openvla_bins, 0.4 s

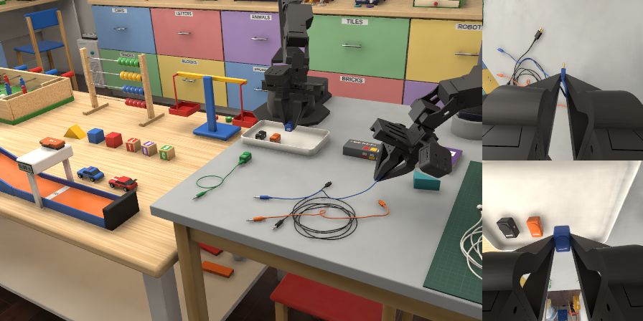R 119 -88 1162, -5 97 23, 86 16 -49, 17. L 268 32 925, -44 71 55, 90 35 27, 4. Camera 1275, -6 -89 -45

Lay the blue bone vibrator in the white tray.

127 131 129 127 128 130 27 127 129 128 128 127 129 0
